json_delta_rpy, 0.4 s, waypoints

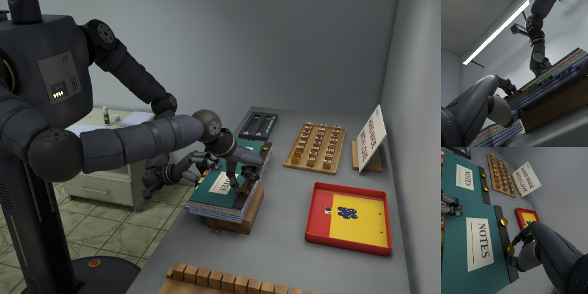R 620 10 893, 6 -3 -100, 64 77 1, 13, tips 13 27 124, 16 65 125, 6 45 63, -10 43 56, -22 41 51. L 501 117 847, 98 3 -19, -19 -1 -98, 35, tips 15 -22 124, 23 -72 125, 6 -72 124, -11 -43 56, -22 -42 51. Base. Camera 854 -807 1433, -30 84 -45, 94 33 -2

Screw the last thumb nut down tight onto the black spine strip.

{"right": {"position": {"x": -2.6, "y": 1.2, "z": 4.0}, "rotation": {"roll": -16.0, "pitch": -21.3, "yaw": 21.1}, "grip": 0.20, "thumb": {"thumb_x": 0.9, "thumb_y": -6.0, "thumb_z": 0.0}, "index": {"index_x": 0.0, "index_y": 6.1, "index_z": 0.1}, "middle": {"middle_x": 0.0, "middle_y": -1.0, "middle_z": 6.0}, "ring": {"ring_x": 0.0, "ring_y": -2.0, "ring_z": 4.0}, "little": {"little_x": 0.0, "little_y": -1.0, "little_z": 3.0}}, "left": {"position": {"x": 1.2, "y": -1.0, "z": -0.2}, "rotation": {"roll": 0.0, "pitch": 0.5, "yaw": 0.0}, "grip": 0.20, "thumb": {"thumb_x": 6.7, "thumb_y": -50.8, "thumb_z": -27.9}, "index": {"index_x": -2.1, "index_y": 24.7, "index_z": -7.9}, "middle": {"middle_x": -0.4, "middle_y": 22.1, "middle_z": -8.1}, "ring": {"ring_x": 0.8, "ring_y": 0.7, "ring_z": -0.1}, "little": {"little_x": 0.8, "little_y": 0.9, "little_z": 0.6}}, "base": {"forward": -0.1, "left": 0.0, "turn_left": 0.0}}
